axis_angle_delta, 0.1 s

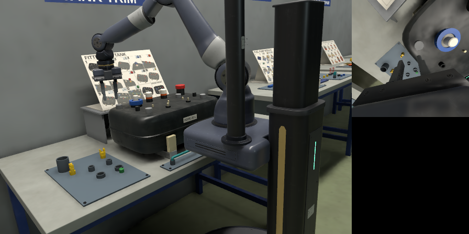R 519 239 245, 1 0 -100, -39 -92 0, 37. Base. Camera -521 791 447, 73 -64 -26, -67 -74 -7

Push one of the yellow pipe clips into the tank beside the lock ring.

position: -0.4 2.1 -0.8; rotation: 0.03 0.05 -1.00 9.0; gripper: 3.7
base: 0.0 0.0 0.0
